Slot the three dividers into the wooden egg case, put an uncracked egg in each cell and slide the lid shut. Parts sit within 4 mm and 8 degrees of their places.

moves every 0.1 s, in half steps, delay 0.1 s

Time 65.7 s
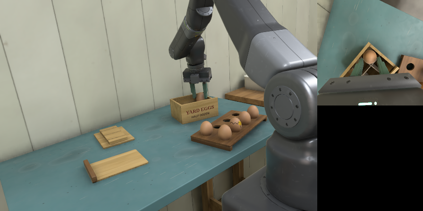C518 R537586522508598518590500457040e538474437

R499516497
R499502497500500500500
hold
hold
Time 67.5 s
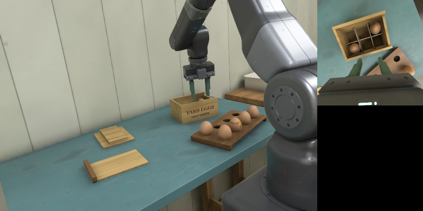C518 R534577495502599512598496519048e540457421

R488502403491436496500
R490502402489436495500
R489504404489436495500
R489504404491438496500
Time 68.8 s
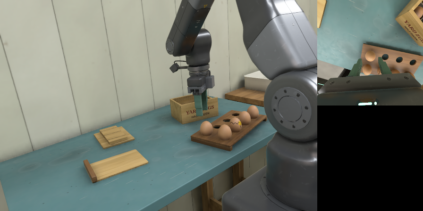C518 R528578456502600500544500590048e538446401

R500528500
R501542498498500499500
R501548498
R501542498
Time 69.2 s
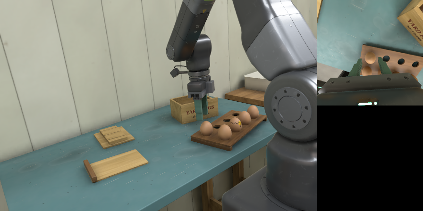C518 R528584456502600499544500590048e536449405

R501530498
R501514498
hold
hold
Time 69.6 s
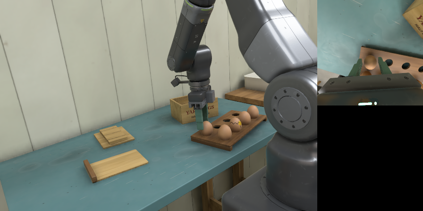C518 R528591456502600499544500590048e533452410

R501498498500498500490
hold
hold
hold
hold
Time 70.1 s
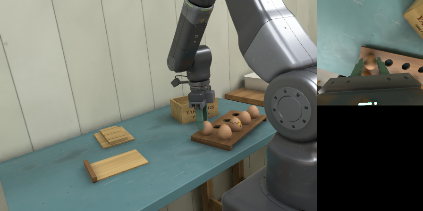C518 R528591456502600499544500590040e533452410

hold
R501482498
R501462498
R501434498
R502414504
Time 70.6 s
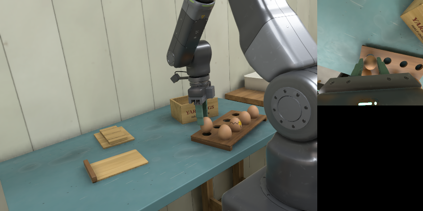C518 R529586456502600499544500590040e535450408

R505418525
R509438552
R515468582500502500500
R521490603
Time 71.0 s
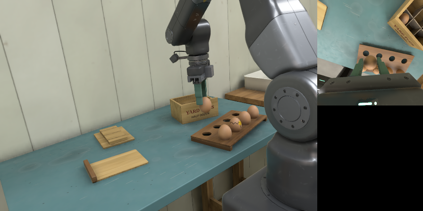C518 R530570464502600499544500590040e541445400

R521500613
R521502613
R522502611
R521502610
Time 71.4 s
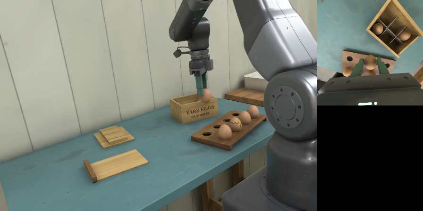C518 R535570488502600498544501590040e541453415

R520500604
R517500593
R513500567
R507498540
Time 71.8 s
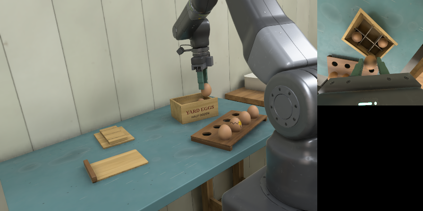C518 R539571510502600498544501590040e542464429

R503496517
hold
R499498497
hold
R499500497
R499514497502500501500
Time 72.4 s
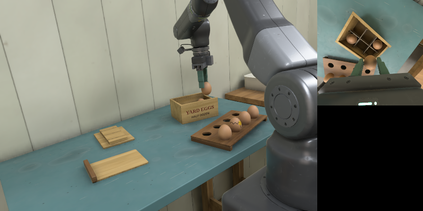C518 R540571514502600499544500590040e543468433

R499530497
R501546498
R501552498
R499550497
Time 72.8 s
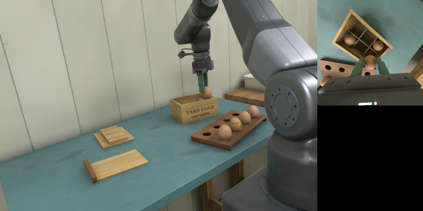C518 R540577514501600499544500590040e542470435

R499542497
R501534496
R501526496501500498503
R499514497
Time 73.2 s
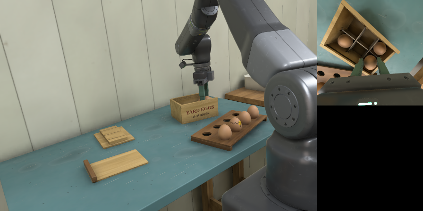C518 R540587514501600499544500590040e541474439

hold
hold
hold
hold
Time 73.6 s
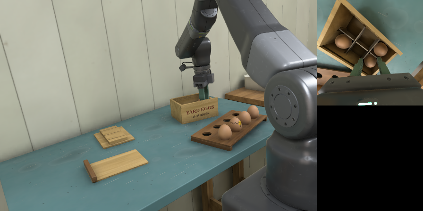C518 R540589514502600500544499590043e541475439

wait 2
R499478497
R501458496
R504434491
R510426481499500502505
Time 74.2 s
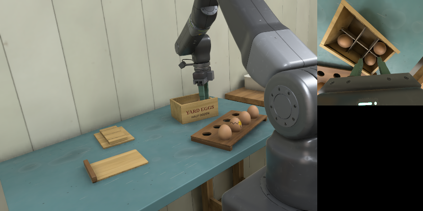C518 R540585514502600500544499590043e541473438

R527446456
R546478427502500501500
R559498407
R567506398501500503500
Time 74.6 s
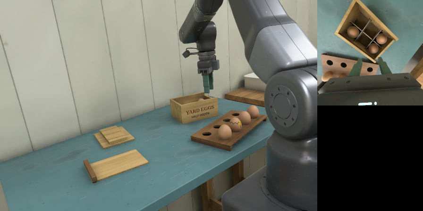C518 R546574505501600500544500590048e546463429

R569510397
R567512396501500503500
R563510398
R559508407
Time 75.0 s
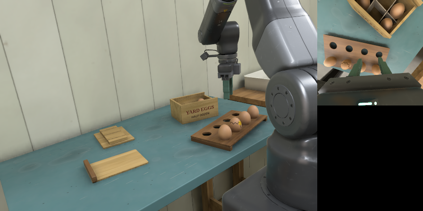C518 R560577483499600501544500590048e553452417

R545506432500500500500
R527504456
R513502477
hold
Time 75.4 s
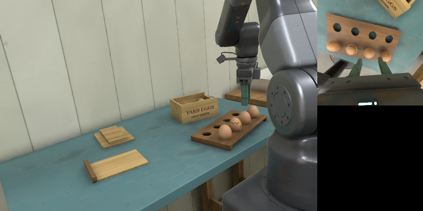C518 R570578468498600501544499590048e558448410

hold
hold
R498512499
R498526499
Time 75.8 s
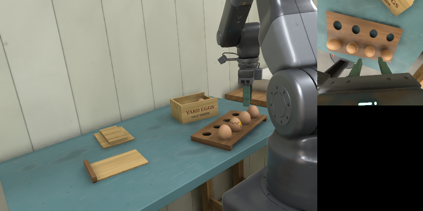C518 R570578467499600501544500590048e558447410

R498542499
R498548499
R499542497
R499528497
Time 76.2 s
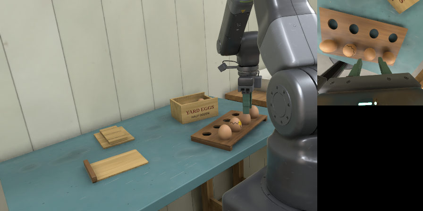C518 R570587467499600501544500590048e558451416

R499514497
hold
hold
R499498497500500500490
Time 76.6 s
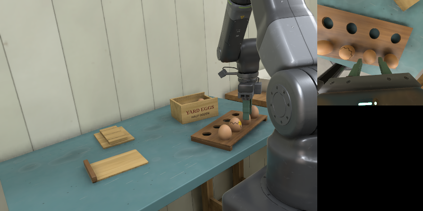C518 R570591467499600501544500590048e558454419

hold
hold
hold
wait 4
R501482498
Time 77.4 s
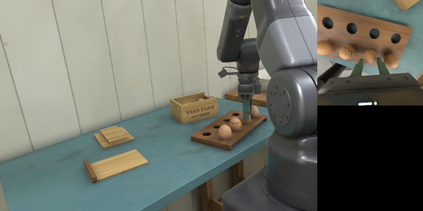C518 R570591467499600501544500590040e558454419

R501460498
R498432499
R493414503
R477418516
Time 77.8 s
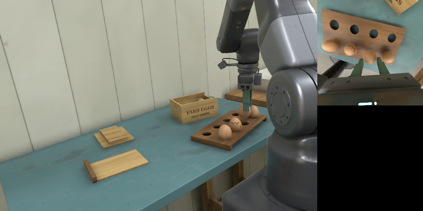C518 R570581468499600501544500590040e558450413

R456438533
R435468555
R419490568
R413500574
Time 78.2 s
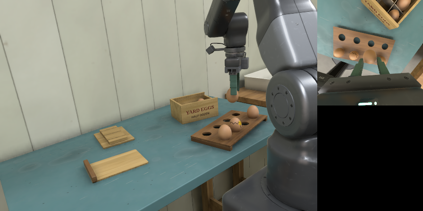C518 R559570477499600501544500590040e555447408

R411500573
R411500573
R413500574
R413500574
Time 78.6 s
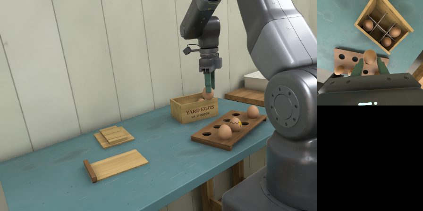C518 R540570494499600501544500590040e546454418

R414500572
R417500567
R426500561
R446500546
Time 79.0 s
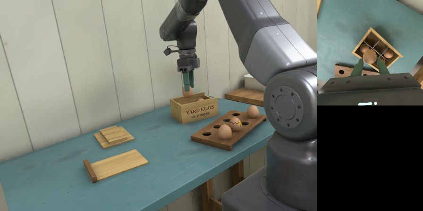C518 R522571509499600500544500590040e536465428

R467498528
R483496511
hold
R501498498502500501500
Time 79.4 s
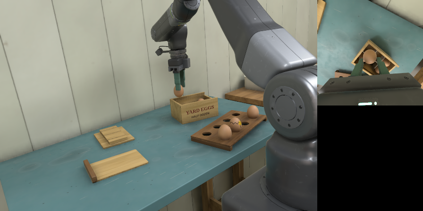C518 R516571515499600501544500590040e532471433

hold
R501502498
R501514496
R501530496
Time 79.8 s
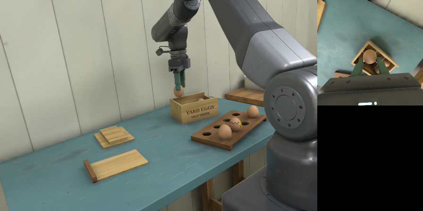C518 R516571515498600501544500590040e532471433

R502544497
R501552498
R501550498
R499542497
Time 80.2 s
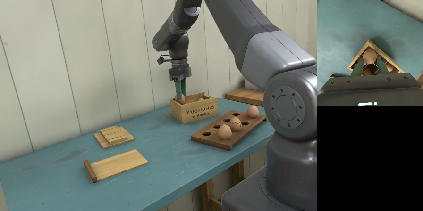C518 R516581515498600501544500590040e531474435

R499534497
R499526497502498501503
R499514497
R501504498500500500500
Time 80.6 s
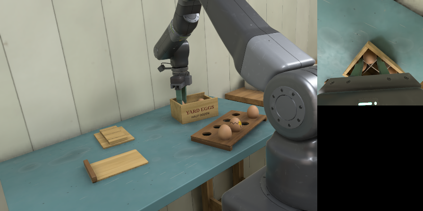C518 R516589515498600502543500590042e530478438

R501498498
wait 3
R499498497
hold
hold
R499480497
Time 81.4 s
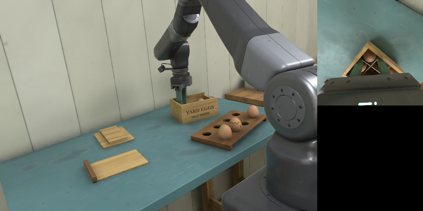C518 R516589515498600501544500590043e530478438

R502458497
R514440490500504500500
R531438482500510500505
R560458468500522500500
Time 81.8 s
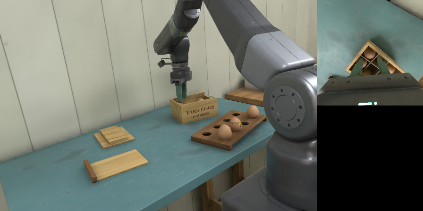C518 R517582514498600501545500589043e531474435

R586484454500532500500
R604498444498536499500
R608502442498538499500
R608504442498538499500
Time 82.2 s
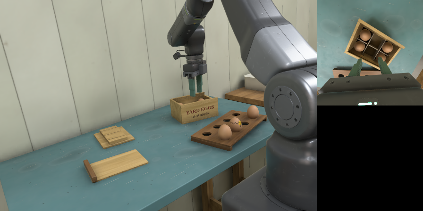C518 R534576506498600502562500578048e540464429

R609504440498538499500
R611502441498538499500
R608502442498538499500
R602502443498536499500
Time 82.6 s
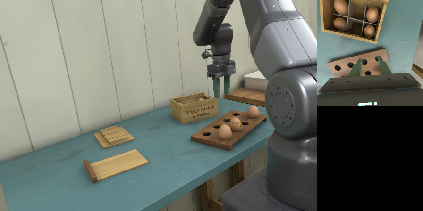C518 R558578493499600501582500558048e552457423

R594502449498534499500
R571502461499526497500
R544500474499516497500
R519498486
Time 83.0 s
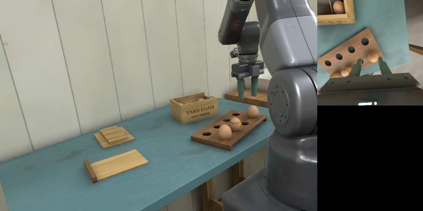C518 R577578483499600500593501536048e562454419

R506500494500502500500
hold
hold
R498510499
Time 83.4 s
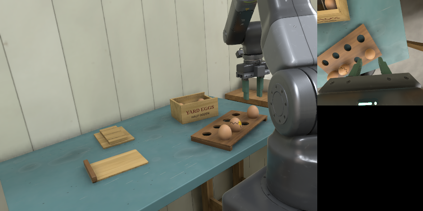C518 R580579481500600500594500533048e563453419

R499526497
R498540496
R499546497
R498542499
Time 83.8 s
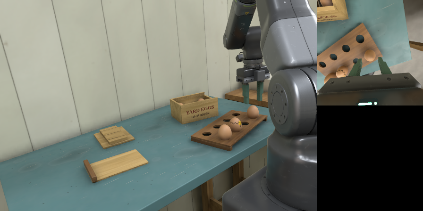C518 R580584481500600500594500533048e563456422

R498530499
R498514496
hold
hold
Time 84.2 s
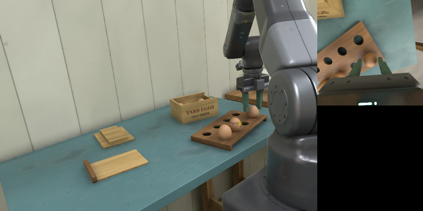C518 R580591481500600500594500533048e563459427

R501498498500500500490
hold
hold
hold
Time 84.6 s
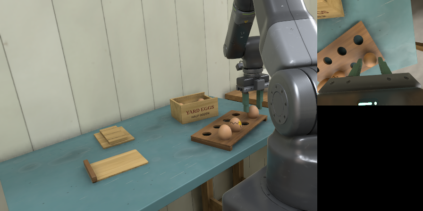C518 R580591481500600500594500533048e563459427

hold
hold
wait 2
R499478497
R498454499
